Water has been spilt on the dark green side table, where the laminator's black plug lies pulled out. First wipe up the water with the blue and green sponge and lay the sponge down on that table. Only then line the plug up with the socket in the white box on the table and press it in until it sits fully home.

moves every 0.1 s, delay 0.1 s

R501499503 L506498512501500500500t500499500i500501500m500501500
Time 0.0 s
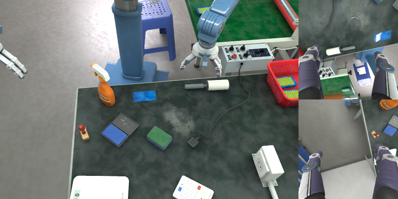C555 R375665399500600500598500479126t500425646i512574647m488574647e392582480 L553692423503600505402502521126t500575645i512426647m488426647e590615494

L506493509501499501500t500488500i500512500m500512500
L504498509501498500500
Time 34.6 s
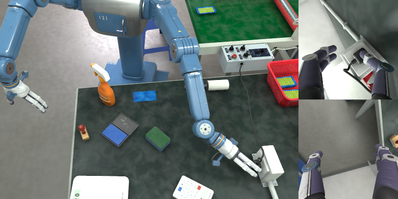C555 R374720399500600500598500479126t500425646i512574647m488574647e392638480 L598732336578534448507578562058t500538646i512464647m488462647e537677442

L503498510500500499500
L505498511
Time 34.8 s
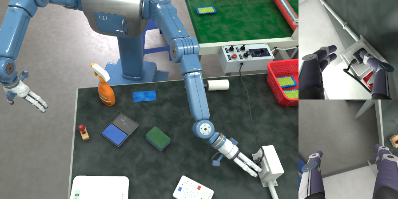C555 R375720399500600500598500479126t500425646i512574647m488574647e392638480 L598732336578534448506578562058t500538645i512464647m488462647e537677442

L508498512
L510498513t500501500
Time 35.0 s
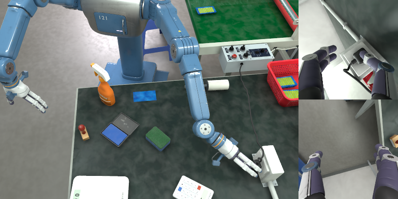C555 R374720399500600500598500479126t500425646i512574647m488574647e392638480 L598733336578534448507578562057t500538645i512464647m488462647e538677442

L513498514
L515499514
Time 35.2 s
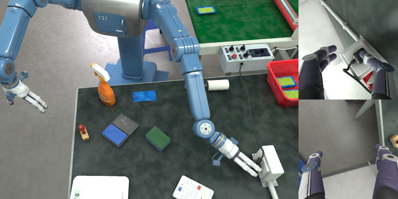C555 R374720399500600501598500479126t500425646i512574647m488574647e392638480 L598733337578535448506578562057t500537645i512464647m488462647e538676443

L516499514
L517498514
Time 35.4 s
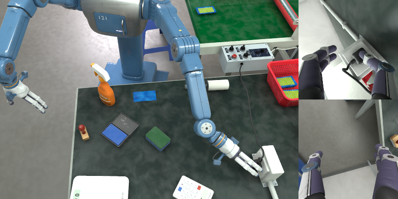C555 R374720399500600501598500479126t500425646i512574647m488574647e392638480 L599733337577535448506579561056t500536644i512464647m488462647e539676443

L518498515t500504502
L519498515t500505502
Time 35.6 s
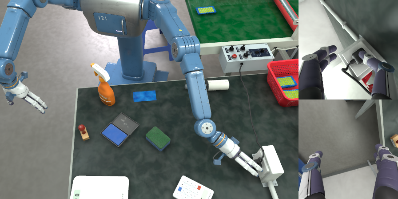C555 R374721399500600501598500479126t500425646i512574647m488574647e392638480 L599733337577536447505579561055t500535644i512464647m488462647e539676443

L520498515
L521498515t500507503
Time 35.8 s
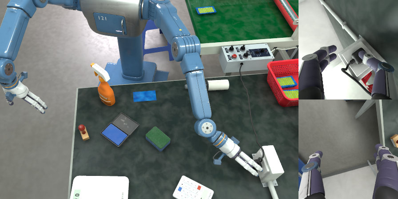C555 R374721399500600501598500479126t500425646i512574647m488574647e392638480 L599733337577536447505579561055t500535644i512464647m488462647e539675443

hold
Lt500508503
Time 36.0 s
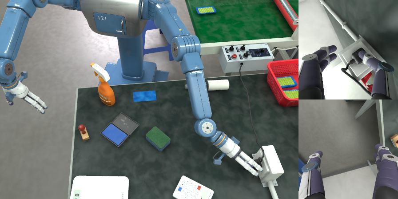C555 R374721399500600501598500479126t500425646i512574647m488574647e392638480 L599733337577536447504579561055t500535645i512464647m488462647e540675443

hold
Lt500509502
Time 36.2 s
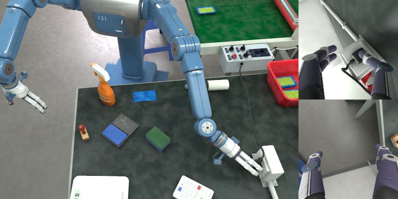C555 R374721399500600501598500479126t500425646i512574647m488574647e392638480 L599733337577537447504579561055t500535645i512464647m488462647e540675443

hold
L520499515t500522500i500489500m500490499
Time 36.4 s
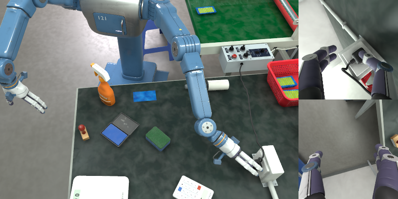C555 R374721399500600501598500479126t500425646i512574647m488574647e392638480 L599733337577537447504579561055t500535645i512464647m488462647e540675443

L518499514t500531499i500483500m500485500
L514499514t500534498
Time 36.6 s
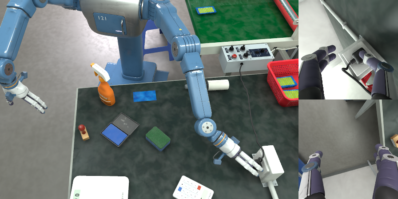C555 R374721399500600501598500479126t500425646i512574647m488574647e392638480 L599732337577536447504579561062t500537645i512458647m488458647e540675443

L509501513t500534497m500492500
L502502513t500534495
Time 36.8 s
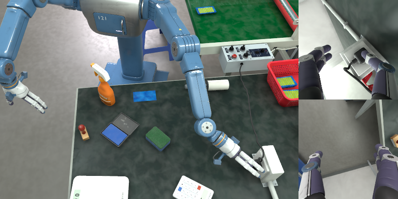C555 R374721399500600501598500479126t500425646i512574647m488574647e392638480 L598732336577536447505580560075t500542646i512450647m488450647e539675443

L495501512t500530494i500499500
L485495511t500515496
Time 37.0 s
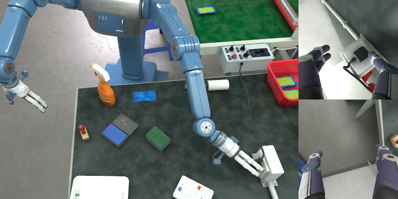C555 R374720399500600500598500479126t500425646i512574647m488574647e392638480 L598732338578535448505579561103t500567644i512447647m488447647e539675443

L475484512500501498500t500488502
L471477515t500481504
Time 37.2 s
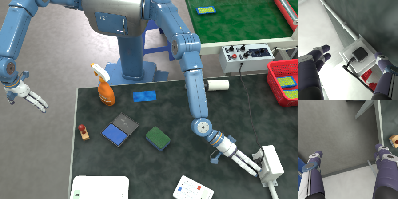C555 R375720399500600501598500479126t500425646i512574647m488574647e392638480 L594731338578534448507579561110t500574642i512447647m488447647e538673443

L473474517t500483503
L479478515
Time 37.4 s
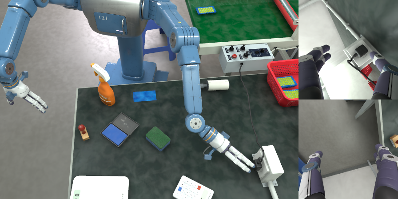C555 R374720399500600500598500479126t500425646i512574647m488574647e392638480 L588726340578534447508579561096t500560645i512447647m488447647e536665444

L486484511
L493491508t500498500
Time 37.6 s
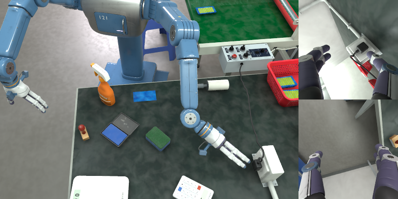C555 R375720399500600500598500479126t500425646i512574647m488574647e392638480 L584722343578534447508579561091t500555645i512447647m488447647e535659446

L497495506
hold
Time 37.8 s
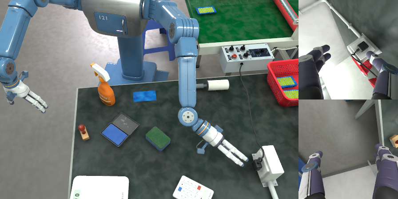C555 R374720399500600501598500479126t500425646i512574647m488574647e392638480 L582721343578534447508579561090t500555645i512447647m488447647e535657447

hold
hold
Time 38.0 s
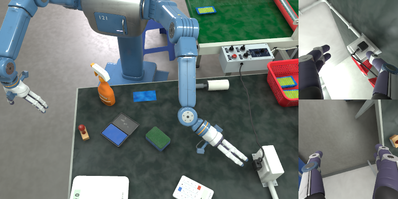C555 R375720399500600500598500479126t500425646i512574647m488574647e392638480 L582721343578534447507579561090t500554645i512447647m488447647e535657447

hold
hold
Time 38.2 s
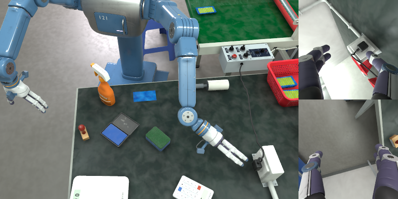C555 R375720399500600500598500479126t500425646i512574647m488574647e392638480 L582721343578534447507579561090t500554645i512447647m488447647e534657447

L501499504
hold
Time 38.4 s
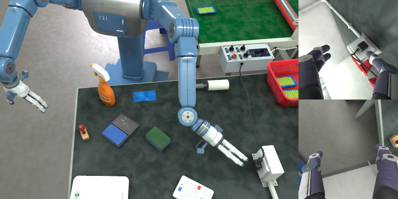C555 R375720399500600500598500479126t500425646i512574647m488574647e392638480 L582721343578534447507579561090t500554645i512447647m488447647e534657447

L501499504
hold
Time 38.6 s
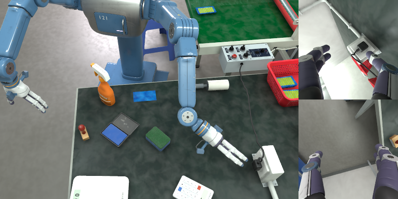C555 R375720399500600500598500479126t500425646i512574647m488574647e392638480 L582721343578534447507579561090t500554645i512447647m488447647e534657447

hold
hold
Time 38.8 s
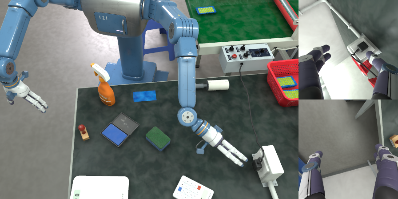C555 R375720399500600500598500479126t500425646i512574647m488574647e392638480 L582721343578534447507579561090t500554645i512447647m488447647e534657447

hold
hold
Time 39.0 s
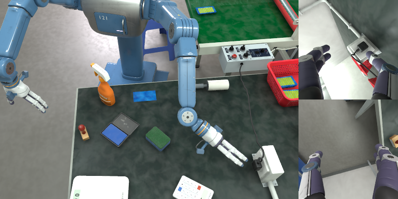C555 R375720399500600500598500479126t500425646i512574647m488574647e392638480 L582721343578534447507579561090t500554645i512447647m488447647e534657447

hold
hold
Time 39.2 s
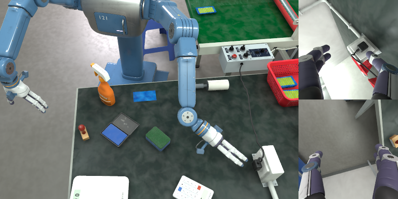C555 R375720399500600500598500479126t500425646i512574647m488574647e392638480 L582721343578534447507579561090t500554645i512447647m488447647e534657447

hold
hold
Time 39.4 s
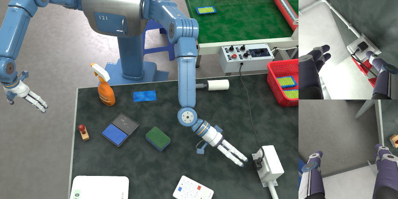C555 R375720399500600500598500479126t500425646i512574647m488574647e392638480 L582721343578534447507579561090t500554645i512447647m488447647e534657447

hold
hold
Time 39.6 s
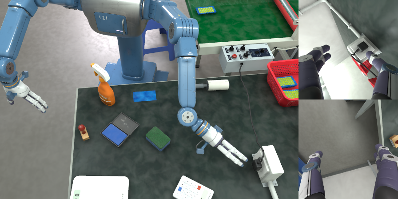C555 R375720399500600500598500479126t500425646i512574647m488574647e392638480 L582721343578534447507579561090t500554645i512447647m488447647e534657447

hold
hold
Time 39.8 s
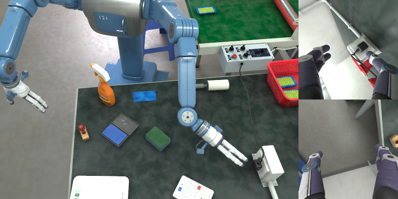C555 R375720399500600500598500479126t500425646i512574647m488574647e392638480 L582721343578534447507579561090t500554645i512447647m488447647e534657447

hold
hold
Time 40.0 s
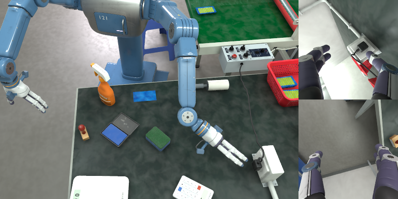C555 R375720399500600500598500479126t500425646i512574647m488574647e392638480 L582721343578534447507579561090t500554645i512447647m488447647e534657447

done
